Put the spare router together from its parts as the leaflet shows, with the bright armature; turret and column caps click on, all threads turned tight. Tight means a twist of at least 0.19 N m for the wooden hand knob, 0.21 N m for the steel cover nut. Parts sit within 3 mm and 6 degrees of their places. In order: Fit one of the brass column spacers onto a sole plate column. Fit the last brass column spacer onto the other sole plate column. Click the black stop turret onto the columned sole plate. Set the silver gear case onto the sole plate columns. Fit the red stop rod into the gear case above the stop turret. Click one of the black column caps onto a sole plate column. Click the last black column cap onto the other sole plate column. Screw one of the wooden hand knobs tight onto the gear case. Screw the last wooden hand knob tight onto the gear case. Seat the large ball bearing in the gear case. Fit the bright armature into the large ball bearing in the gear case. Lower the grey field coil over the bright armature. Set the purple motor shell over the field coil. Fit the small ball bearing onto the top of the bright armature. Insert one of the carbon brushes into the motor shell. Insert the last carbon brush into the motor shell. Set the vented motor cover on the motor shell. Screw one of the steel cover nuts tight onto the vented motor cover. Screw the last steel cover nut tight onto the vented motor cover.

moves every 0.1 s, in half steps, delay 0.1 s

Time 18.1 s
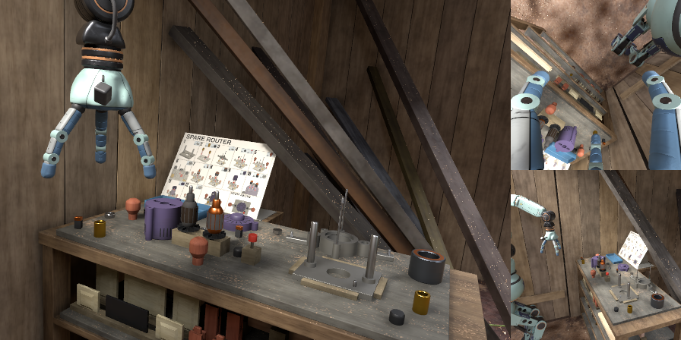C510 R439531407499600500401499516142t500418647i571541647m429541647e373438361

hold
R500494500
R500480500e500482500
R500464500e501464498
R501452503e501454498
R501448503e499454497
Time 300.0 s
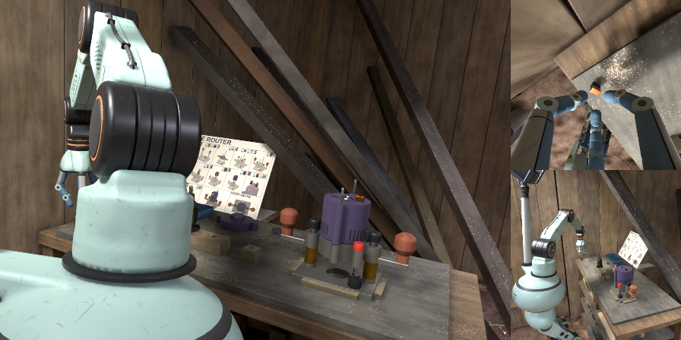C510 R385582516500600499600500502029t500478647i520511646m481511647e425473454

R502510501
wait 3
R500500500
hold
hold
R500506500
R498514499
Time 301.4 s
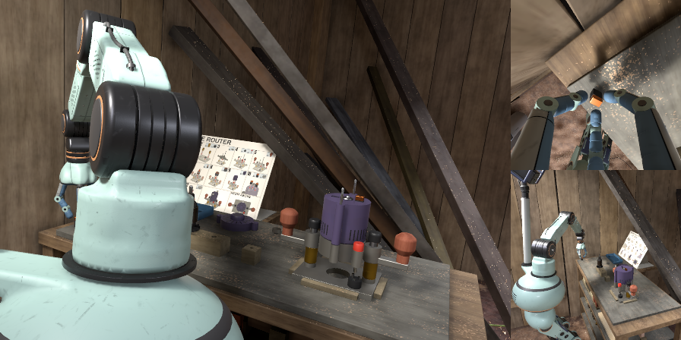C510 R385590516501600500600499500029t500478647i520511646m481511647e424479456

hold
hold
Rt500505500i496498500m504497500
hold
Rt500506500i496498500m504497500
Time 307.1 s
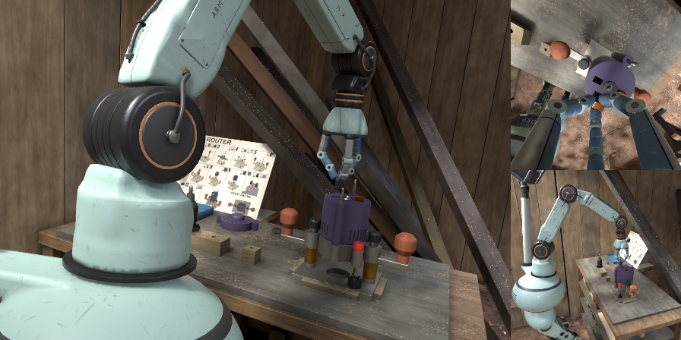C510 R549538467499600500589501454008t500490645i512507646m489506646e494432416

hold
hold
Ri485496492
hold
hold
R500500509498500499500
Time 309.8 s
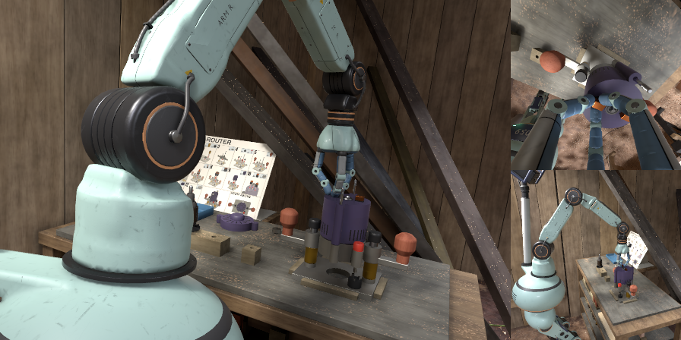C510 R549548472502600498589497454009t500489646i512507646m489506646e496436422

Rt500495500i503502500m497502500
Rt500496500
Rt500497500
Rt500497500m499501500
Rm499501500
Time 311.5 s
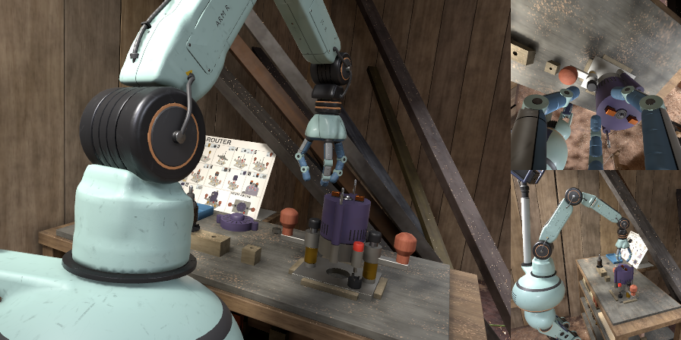C510 R541543483502600497586497450064t500458647i534520647m466520647e493436424

R442540583501510503500t500482499i518510499
R443540581502508501500
R443542581502508501500
R443542581502510501500
R445542582504510502500
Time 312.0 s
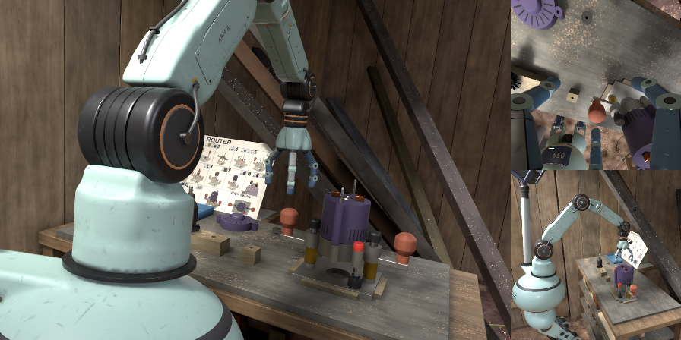C510 R524555507501600497581497441115t500434646i557533647m443533647e491448441

R445540582504508502500
R443540581502508501500
R443542581503510499500
R444542579503510499500
R444544579504508502500
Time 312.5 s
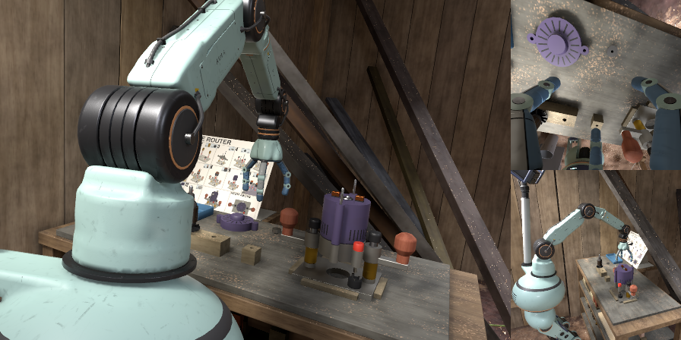C510 R510565526501600498576498435115t500434646i557533646m443533647e487460453

R444548579504508502500
R448550577502510501500
R457552563502508501500
R467554548502506501500
R481544529502504501500
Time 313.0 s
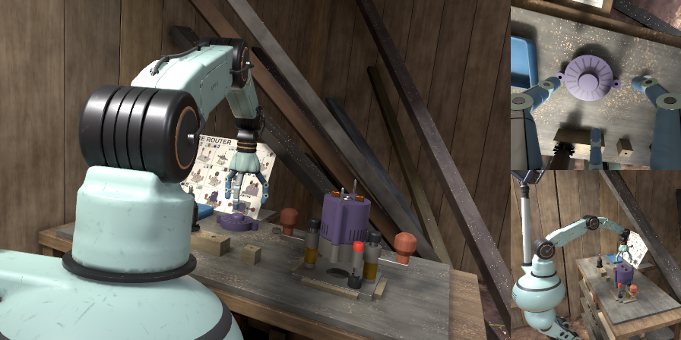C510 R496579546500600499571499429115t500434646i557533646m443533647e481483466

R494530512502502501500
R499514502
hold
hold
R502500501
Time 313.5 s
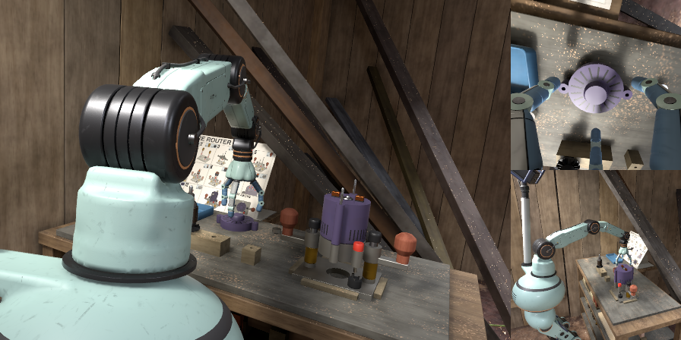C510 R494584548499600499570500428115t500434646i557533646m443533647e480491469

hold
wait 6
R500510500
R500520500
R499534502
R499542502501502498500
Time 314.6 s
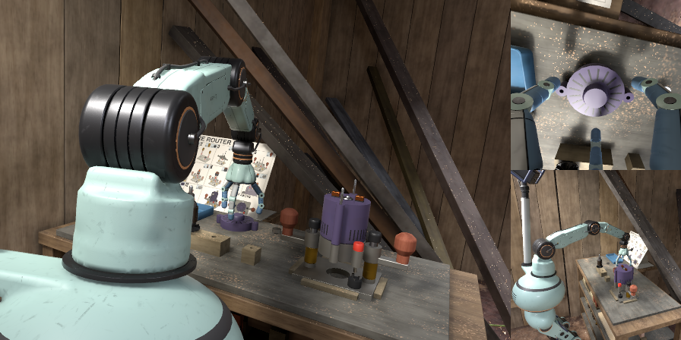C510 R494587548499600499570500428115t500434646i557533646m443533647e480492469

R500538500
R500526500
hold
R500504500
hold
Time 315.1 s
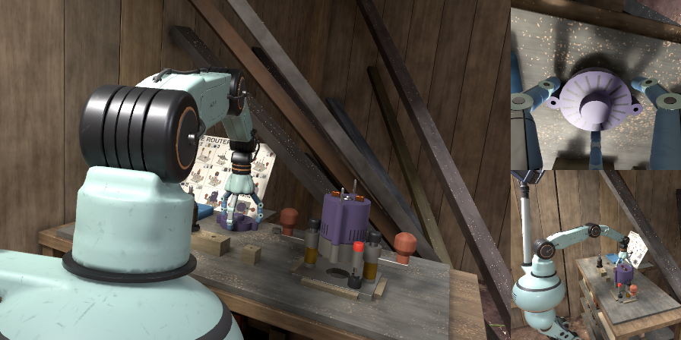C510 R494595548500600500569500428115t500434646i557533646m443533647e480497470

hold
Rt500508500i494497500m504498500
Rt500514500i489494500m510495500
Ri489494500m510495500
Rt500498500i495497500m510494500
Rt500497500i494496500m505497500
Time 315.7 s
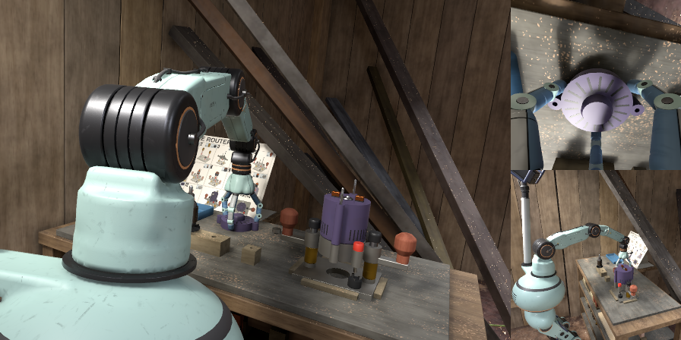C510 R494595548500600500569500428099t500444647i550529646m449530647e480497470

Rt500507501i484491500m514491500
Rt500518499i473486496m525486497
Rt500519499i472485496m527486496
Ri473486496
hold
Rm527487496
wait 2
R500488500
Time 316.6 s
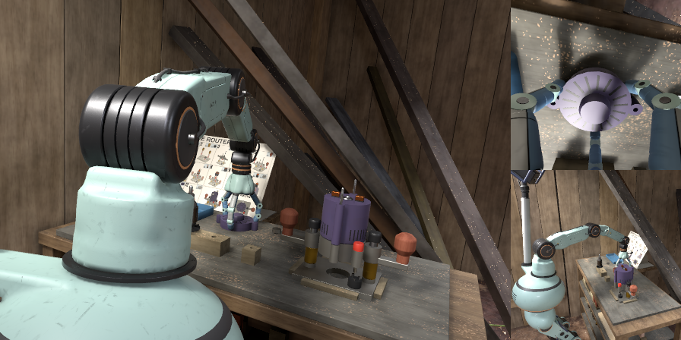C510 R494595548500600500569500428096t500442647i548527647m450527647e480497470

R501474498500496500500
R509458487500488500500
R522448471500480500500
R534438455500472500500
R543438441497466501500
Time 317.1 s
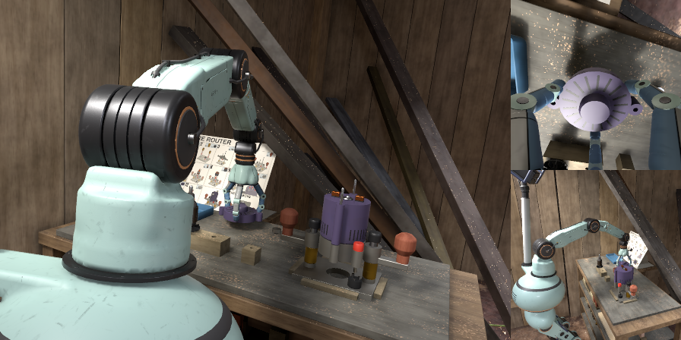C510 R498585544500600500577500436096t500442647i548526647m450527647e481488468

R549440435497464501500
R552444432500464500500
R553444431500464500500
R551446430498464499500
R553446431498464499500
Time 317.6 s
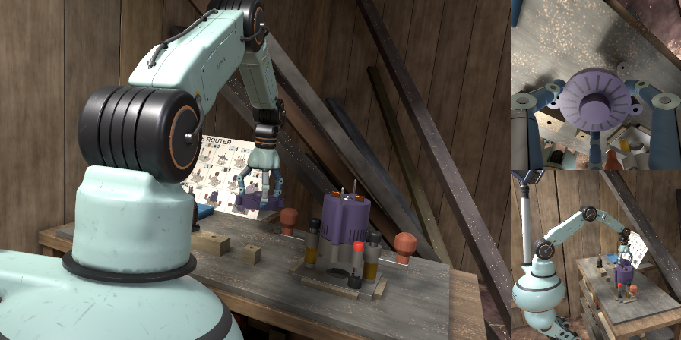C510 R511569526500600500594501465096t500442647i548526647m450527647e487465456

R554448429498466499500
R554448429497466501500
R554446429497464501500
R553448431498464499500
R553448431498464499500
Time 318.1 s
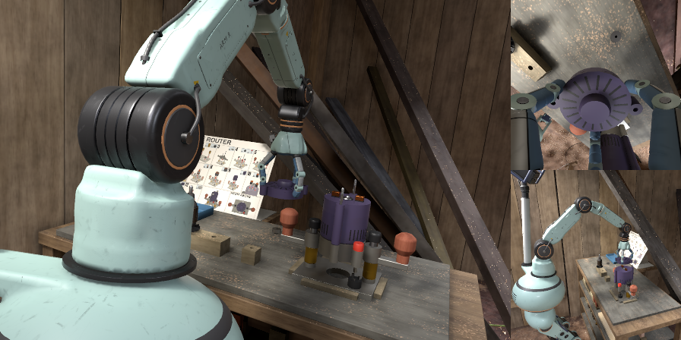C510 R526555507499600500600501497096t500442647i548526647m450527647e492450442

R554446429498464499500
R554446429498464499500
R551448430500464500500
R551448430499464502500
R554448429497464501500
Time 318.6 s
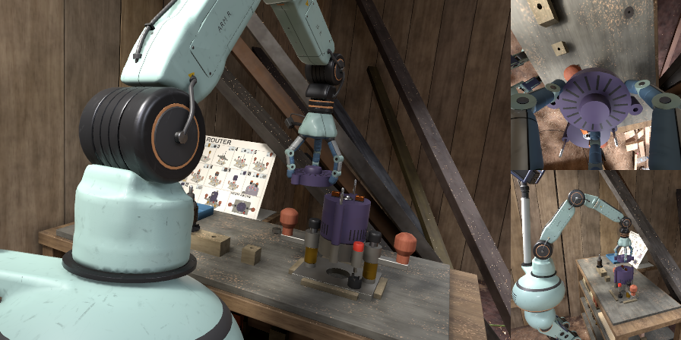C510 R540541489499600501595500531096t500442647i548526647m450527647e494439428

R554452429498464499500
R551460431498466499500
R548470437498470499500
R537492454498478499500
R524510470498484499500i473487496m528488496
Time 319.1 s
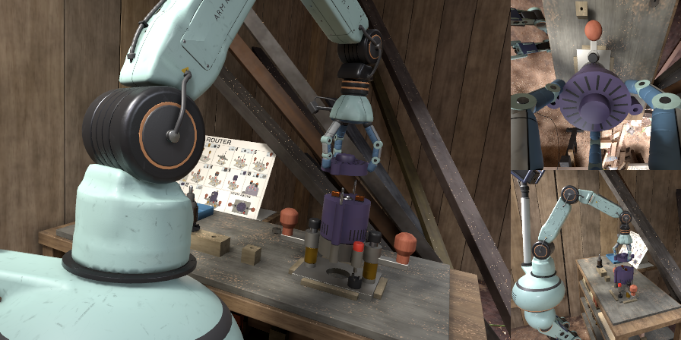C510 R554531471499600500581501558096t500442647i548526647m450527647e495434418

R512522486
R502524496500496500500
R498516499
R500506500
hold
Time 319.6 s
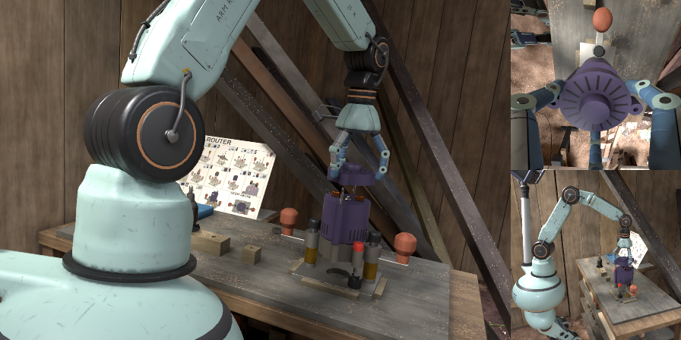C510 R556535468499600500578501563096t500443647i548527647m451528647e497434418

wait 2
R499502502500502500500
R498504504500504500500
R499510502
R500514500
R500514500
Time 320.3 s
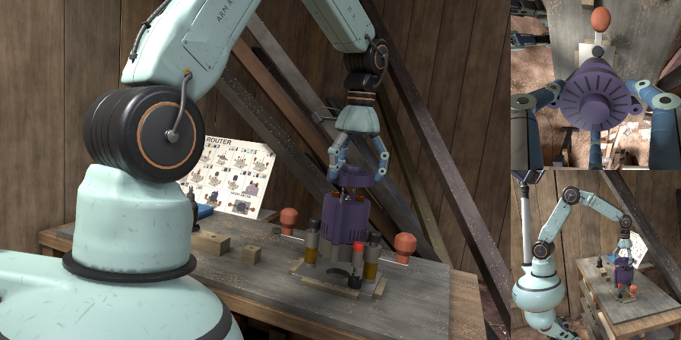C510 R556537468499600500579501562096t500443647i548527647m451528647e498435419

R500510500
R500506500
hold
hold
hold
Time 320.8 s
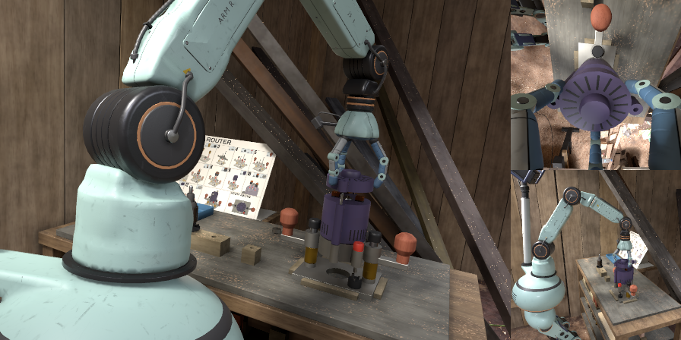C510 R556539468499600500579501562096t500443647i548527647m451528647e498435419

R500502500
R500506500
R500516500
R500522500
R500524500
R500520500
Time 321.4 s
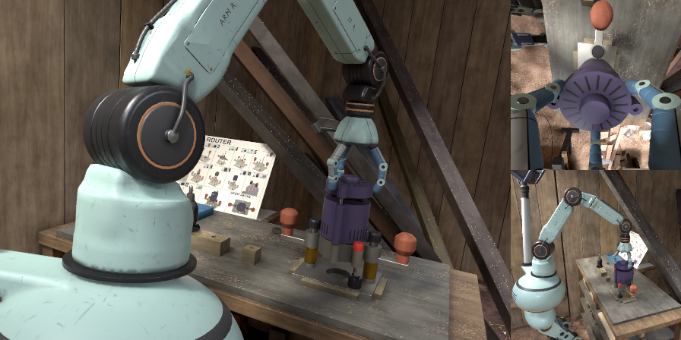C510 R556544468499600499579501562096t500443647i548527647m451528647e500437420

R500516500
R500512500
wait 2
R500502500t499513500i479491498m521490499
Rt500504500i493497500m507497500
Rt500499500i501500500m499501500
Rt500497500i503501500m498502500
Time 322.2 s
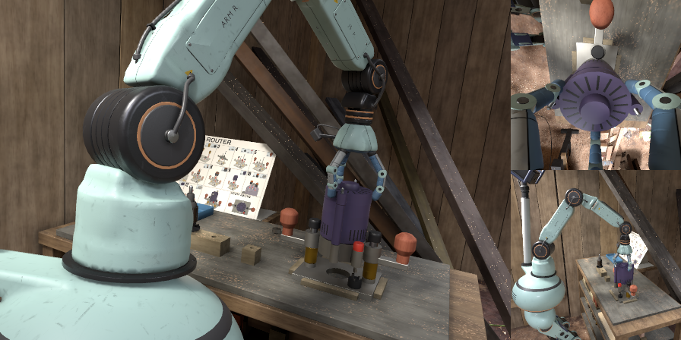C510 R556546468499600500579501562099t500441647i549527646m450528647e501438421

Rt500495500i504502500m496502500
Rt500495500i505504500m495503500
Rt500497500m497502500
Ri502502500m499501500
Rt500501500
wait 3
R500486500
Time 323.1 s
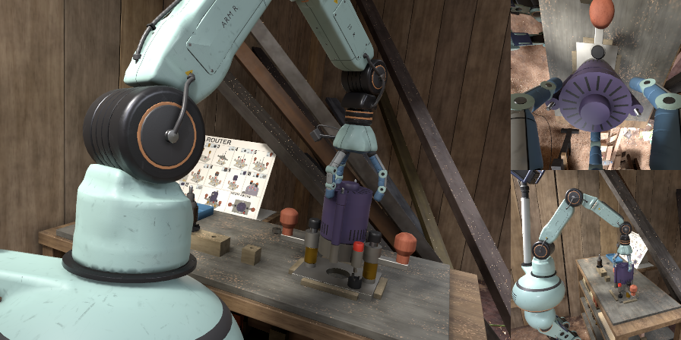C510 R556546468499600500579501562110t500437647i555531647m445531647e501438421

R500472500
R499456502
R495446509500498500500t500506500i495497500m504498500
R485454530500492500500t500512500i489494500m510495500
R473472553500488500500i489494500m510495500
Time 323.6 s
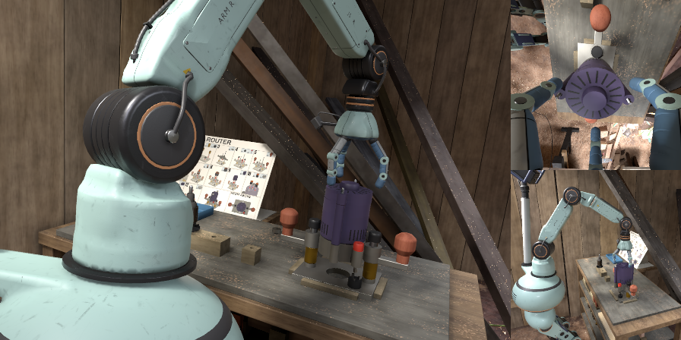C510 R556538469499600500578501562108t500439647i554531647m446531647e498435419

R463490578500484500500t500507500i489494500m510495500
R457506590500482500500i489494500m510494500
R452526590500480500500t500503500i489494500m510494500
R448544586500480500500t500505500i489494500m510494500
R448560577502480501500t500511500i489494500m511494500
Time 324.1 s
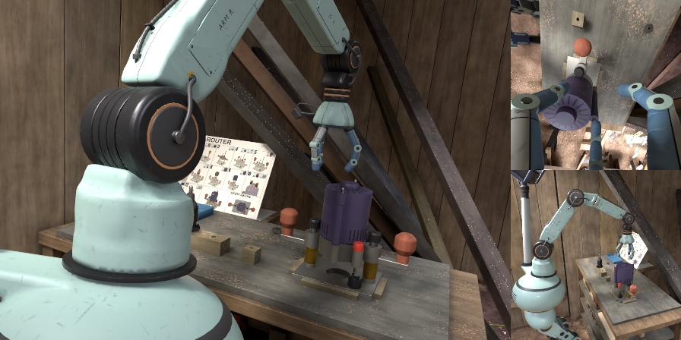C510 R546536489500600499568501573075t500450647i537521647m461522647e496439428

R451568569502480501500t500512500i490495500m511494500
R451574565502480501500t500512500i495497500m505497500
R451580561502480501500t500512500i497498500m505497500
R451582556502482501500t500505499i493496498m507496498
R455582558502482501500t500504500i499499500m503498500
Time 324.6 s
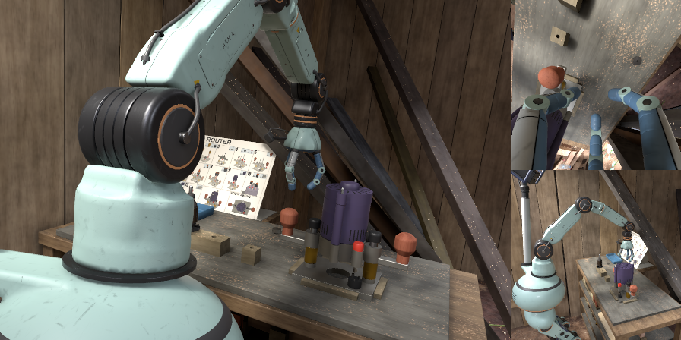C510 R531555508499600499553501585046t500467647i525515647m473516647e495451442

R459582562500480500500t500506498i493496497m507496497
R467578569501480498500t500513496i487492494m514492494
R485572578503480499500t500501500i503502501m498501501
R505562583502480501500t500496502i507504503
R517556578502482501500
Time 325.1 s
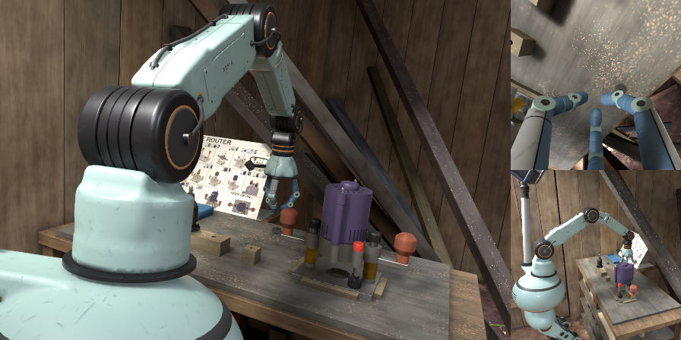C510 R522576525500600499537501593022t500478644i515509643m485509643e494470457

R519552564502486501500m496502501
R513540536503490499500
R506530514
R501514503
hold
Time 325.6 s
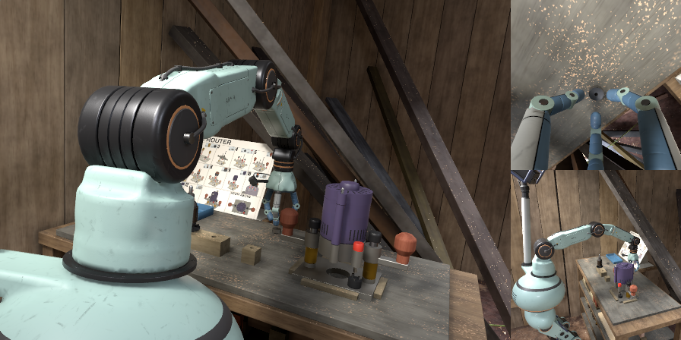C510 R525589539500600499526501597039t500472647i524513647m476514647e496493465

R502500501500500500500
hold
hold
R500498500
hold
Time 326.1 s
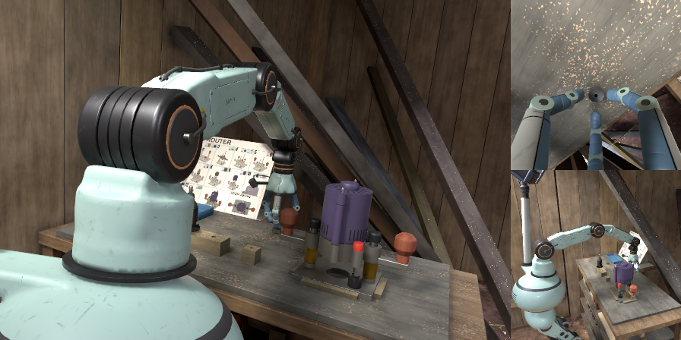C510 R525590539500600499526501597039t500472647i524514647m476514647e496494465

hold
R500506500
R500512500
R500522500
R499528502
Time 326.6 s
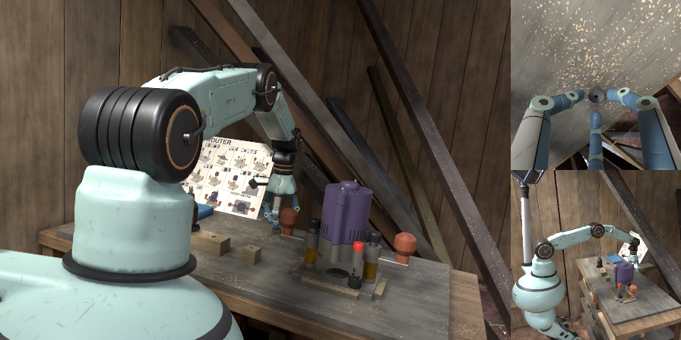C510 R525591539500600499526501597039t500472647i524514647m476514647e496494465

R500526500
R500518500
hold
hold
Rt500506500i495497500m506497500
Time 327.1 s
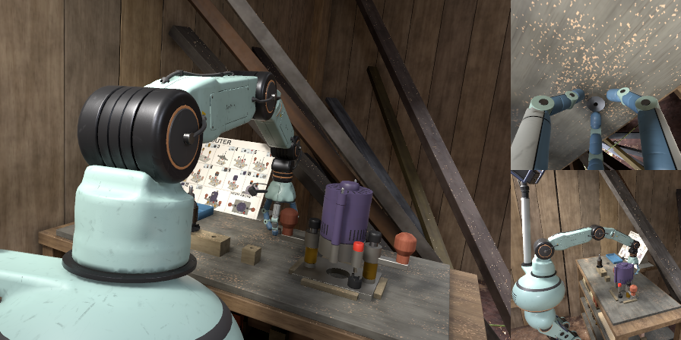C510 R525596539500600499526501597039t500472647i524514647m476514647e497498466

Rt500512500i490494500m511494500
Rt500513500i490494500m511494500
Rt500504499i497498499m503498499
Rt500504497i494496496m505496496
Rt500508495i489493493m511493493
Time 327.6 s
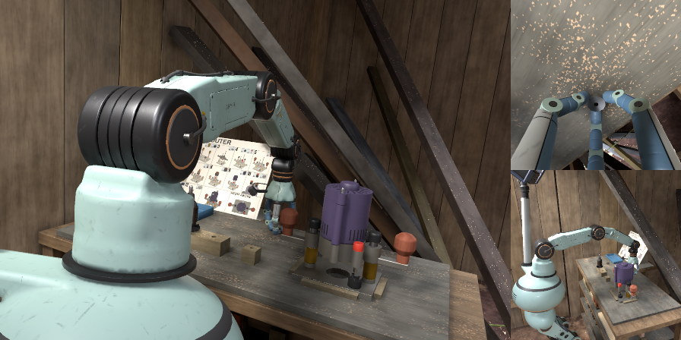C510 R525596539500600499526501597023t500481648i518510648m483510648e496498466

Rt500510495i487492493m513492493
hold
hold
R500490500
R499478497500496500500m511493494
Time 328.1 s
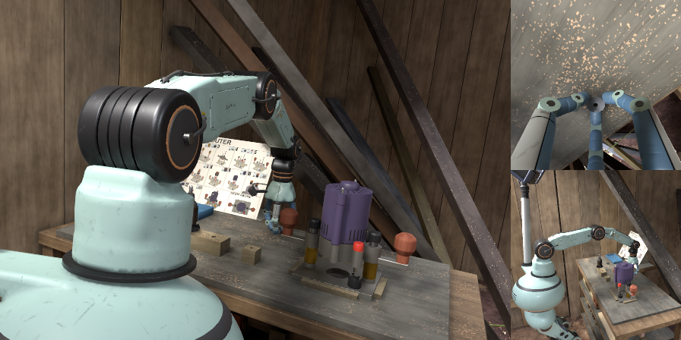C510 R525595539500600499526501597021t500481646i516510646m484509646e496498466

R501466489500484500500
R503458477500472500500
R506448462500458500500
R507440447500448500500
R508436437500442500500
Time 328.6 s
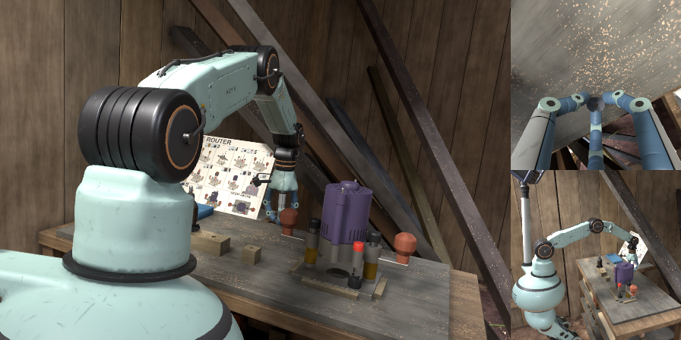C510 R526583531500600500496500600021t500481646i516510646m484509646e496480461

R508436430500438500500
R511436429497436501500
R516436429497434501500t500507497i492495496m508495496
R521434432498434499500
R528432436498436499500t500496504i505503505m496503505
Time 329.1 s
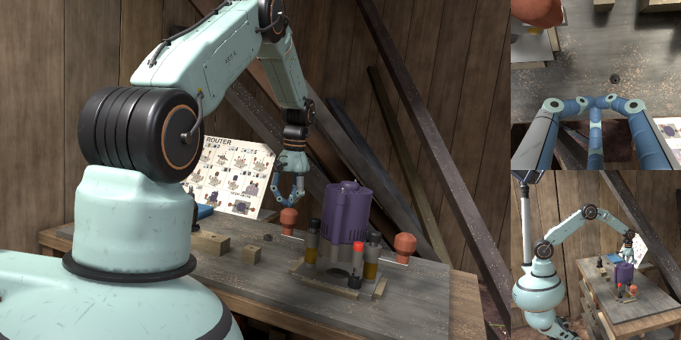C510 R529567514500600500445500584000t500490642i507503641m493503641e496461450

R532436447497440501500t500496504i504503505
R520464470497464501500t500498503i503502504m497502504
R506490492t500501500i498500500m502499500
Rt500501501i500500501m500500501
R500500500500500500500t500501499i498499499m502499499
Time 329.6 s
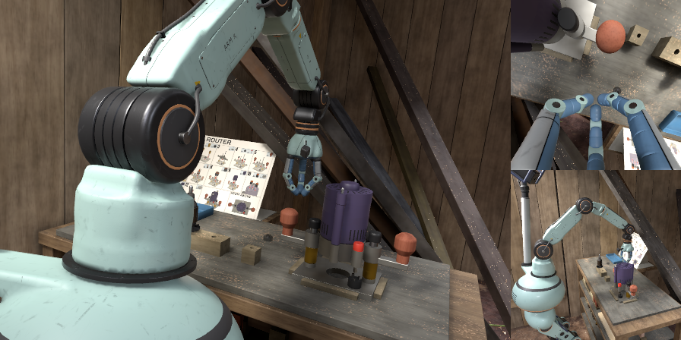C510 R534557505500600499420500560006t500488646i509506646m491505646e496451441

Rt500497500i502501500m498501500
Rt500490500i509505500m491505500
Rt500485501i514508501m486508501
Ri513507501m487508501
Rt500493500
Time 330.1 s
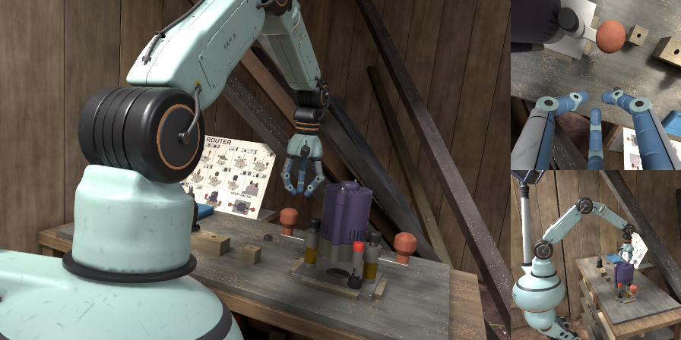C510 R534557505500600499420500560028t500476647i519511646m481511646e496451441

hold
Rt500499500i501501500
hold
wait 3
R497494501498498495500
R495488506496496489500
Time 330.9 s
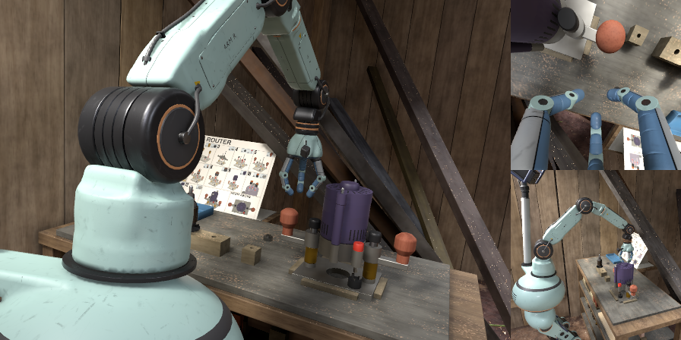C510 R534557505500600499420500560040t500472647i524514647m476514647e496451441

R481492520494492481500
R469504534489490472500t500499500i501501500m499500500
R459526546483486462500
R450548553479482453500
R450564555475480447500
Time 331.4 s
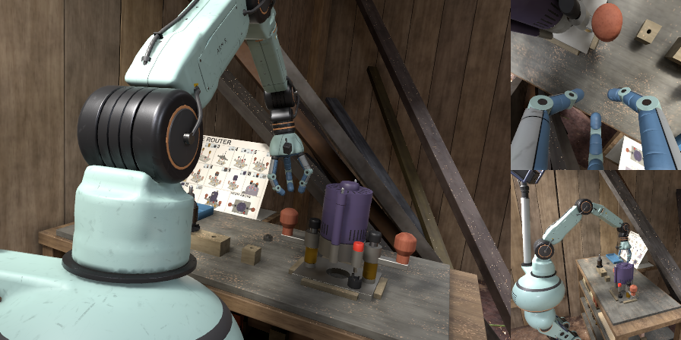C510 R527561514530595489418532548041t500471647i525515647m475514647e485456450

R454576551473478443500
R464584540472480445500
R473586527472484450500
R484576514474486458500
R492564507481490468500
